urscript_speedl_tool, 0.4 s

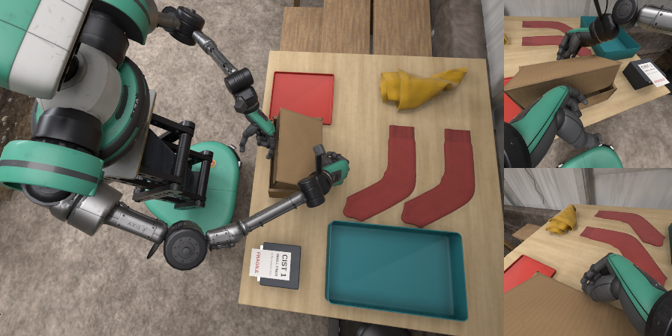R 146 914 315, -17 74 65, 98 17 6, 0, tips 15 44 123, 22 53 126, 4 50 125, -12 51 122, -27 53 109. L -75 881 325, -35 74 -58, -94 -28 20, 45, tips 16 -7 124, 15 -89 125, 6 -44 74, -9 -40 66, -21 -40 59. Base. Camera 996, -9 95 30, 100 10 0

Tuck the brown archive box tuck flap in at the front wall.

speedl(in_tool([0.002, -0.001, 0.000, 0.00, 0.00, 0.00]), a=5) # right
rq_move(255) # right
set_thumb([0.000, -0.003, 0.000]) # right
set_index([0.000, 0.000, 0.000]) # right
set_middle([0.000, 0.000, 0.000]) # right
set_ring([0.000, 0.000, 0.000]) # right
set_little([0.000, 0.000, 0.000]) # right
speedl(in_tool([-0.015, 0.034, 0.030, -0.21, 0.01, -0.17]), a=5) # left
rq_move(134) # left
set_thumb([0.000, 0.000, 0.000]) # left
set_index([-0.001, 0.002, 0.000]) # left
set_middle([0.000, 0.000, 0.000]) # left
set_ring([0.000, 0.000, 0.000]) # left
set_little([0.000, 0.000, 0.000]) # left
set_base([0.000, 0.000, 0.000])
